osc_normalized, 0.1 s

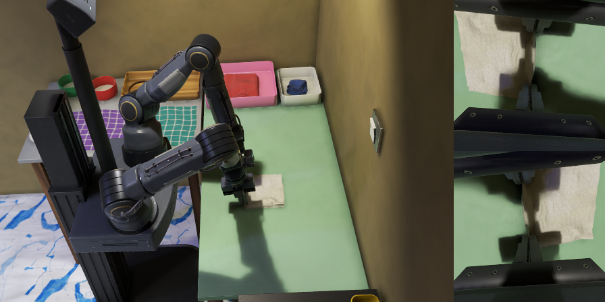R 410 10 14, 18 5 -98, 98 -1 18, 3. L 411 119 14, 18 -3 -98, -98 1 -18, 4. Base. Camera 440 -1176 1368, -5 73 -68, 100 1 -6

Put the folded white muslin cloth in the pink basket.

[0.000, 0.000, 0.000, 0.000, 0.000, 0.000, 0.97, 0.000, 0.000, 0.000, 0.000, 0.000, 0.000, 0.94, 0.000, 0.000, 0.000]
